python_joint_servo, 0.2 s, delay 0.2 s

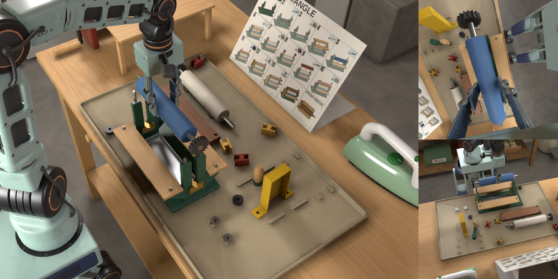R joints -45 0 -32 113 0 67 104, 392 90 259, 0 1 -100, -100 0 0, 47. Torso joints 368. Base. Camera -9 -695 1112, 37 55 -75, 83 -56 0
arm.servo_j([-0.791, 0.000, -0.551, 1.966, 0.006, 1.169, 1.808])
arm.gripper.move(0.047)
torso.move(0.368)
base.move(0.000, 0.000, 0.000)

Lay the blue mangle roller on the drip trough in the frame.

arm.servo_j([-0.788, 0.008, -0.550, 1.983, 0.008, 1.145, 1.805])
arm.gripper.move(0.038)
